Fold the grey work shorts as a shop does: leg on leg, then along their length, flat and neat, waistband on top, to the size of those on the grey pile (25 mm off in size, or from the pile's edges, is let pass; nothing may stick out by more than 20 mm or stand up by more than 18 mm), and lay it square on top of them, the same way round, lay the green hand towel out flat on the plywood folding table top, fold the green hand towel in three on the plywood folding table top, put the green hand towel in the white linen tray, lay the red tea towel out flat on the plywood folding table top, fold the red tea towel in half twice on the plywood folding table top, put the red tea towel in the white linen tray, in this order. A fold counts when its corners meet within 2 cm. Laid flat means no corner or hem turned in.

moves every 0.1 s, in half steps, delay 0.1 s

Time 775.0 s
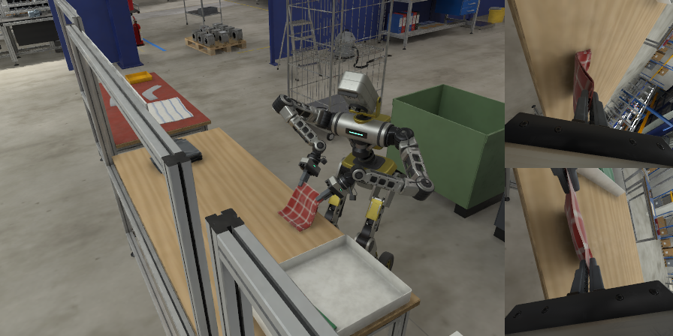C530 R544764648454562437442425469005e529689726 L560764619421562497442425469005e673751614

R478474489505500491500e483508529 L477474488504500492500
R477476488505500491500e487506526 L477476488504500492500
R477478488505500491500 L477478488505500491500
R477476488505500491500 L477478488505500491500
R476478489504500492500 L477478488504500492500
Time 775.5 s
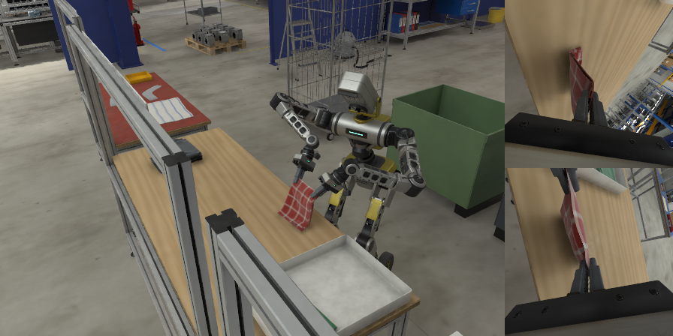C530 R539757645460569440435432466004e526689734 L554757615427569500436432465005e662745613

R474478487504500492500 L477478488504500492500
R474480487505500491500 L476480486505500491500
R474480487505500491500 L476480486505500491500
R473482486505500491500 L473482486505500491500
R476484486504500492500 L474484487504498492500
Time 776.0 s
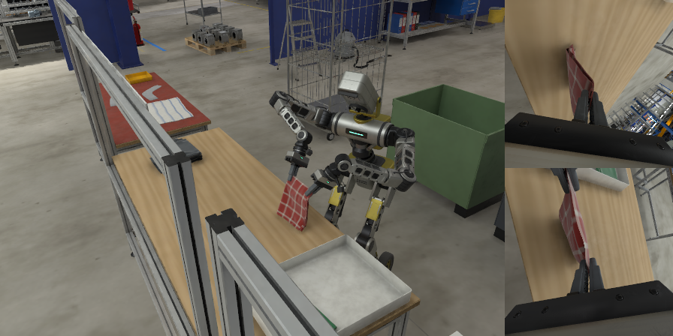C530 R532751641466575443430439463004e525689737 L548751612433575503430439462005e651738615

R485490491 L485490491
hold
L500500500500500500500
R501502502502500499500
hold
